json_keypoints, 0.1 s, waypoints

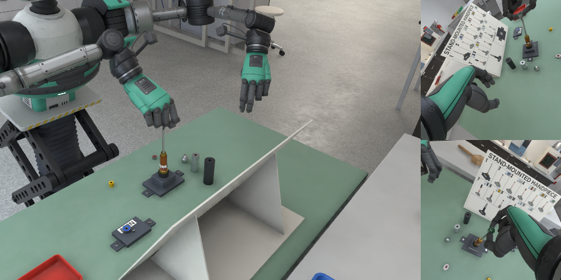R 504 12 180, 3 21 -98, 100 1 3, 4, tips 18 33 107, 19 58 108, 7 45 63, -10 43 56, -22 42 51. L 565 263 174, 0 -1 -100, -58 82 -1, 36, tips 15 -21 125, 23 -72 126, 6 -72 125, -10 -40 66, -21 -39 59. Base. Camera 1066 -528 656, -51 66 -55, 76 64 6
{"right": {"points": [500.1, -13.5, 297.6, 492.0, 12.0, 180.0, 515.7, 12.1, 180.8], "thumb": [17.8, 32.6, 106.7], "index": [18.6, 57.6, 108.3], "middle": [6.6, 45.2, 62.6], "ring": [-9.8, 42.8, 56.0], "little": [-21.7, 41.8, 50.6]}, "left": {"points": [564.8, 264.4, 294.1, 549.1, 286.5, 173.8, 581.6, 240.3, 174.3], "thumb": [14.8, -20.7, 124.6], "index": [23.4, -72.2, 125.5], "middle": [5.7, -72.1, 125.1], "ring": [-9.9, -40.3, 66.1], "little": [-21.1, -39.2, 59.2]}, "base": [0.0, 0.0, 0.000]}

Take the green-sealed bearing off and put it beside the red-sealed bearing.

{"right": {"points": [488.0, -12.8, 308.3, 481.9, 12.5, 190.7, 501.9, 12.5, 191.4], "thumb": [19.8, 43.6, 100.7], "index": [20.6, 45.6, 101.3], "middle": [6.6, 45.2, 62.5], "ring": [-9.9, 43.1, 56.0], "little": [-21.4, 41.8, 50.5]}, "left": {"points": [564.2, 264.4, 294.7, 548.4, 286.2, 174.4, 581.2, 240.5, 175.0], "thumb": [14.9, -21.0, 124.6], "index": [24.3, -72.9, 125.5], "middle": [5.7, -71.4, 125.0], "ring": [-9.9, -39.9, 65.7], "little": [-20.8, -39.2, 59.4]}, "base": [0.0, -0.1, 0.000]}
